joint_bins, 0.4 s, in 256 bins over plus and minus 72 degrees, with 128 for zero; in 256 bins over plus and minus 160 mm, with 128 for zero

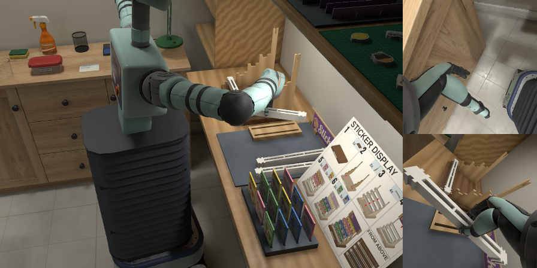R joints 93 91 -89 122 118 -45 1, 440 -224 1016, 0 -1 -100, 56 83 0, 18, tips 12 22 106, 17 52 105, 3 53 106. L joints 27 107 -110 129 6 -28 165, 68 430 752, -24 -52 -82, -34 -74 57, 81, tips 13 10 103, 18 -89 104, 3 -90 105. Torso joints 252. Base. Camera -162 -1284 1844, 24 75 -62, 95 -32 -1

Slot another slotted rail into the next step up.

150 111 127 137 96 111 215 11 128 128 128 128 128 128 128 128 128 128 128 128 128 128 128 128 255 128 128 128 128 128 128 128 128 128 128 128 128 128
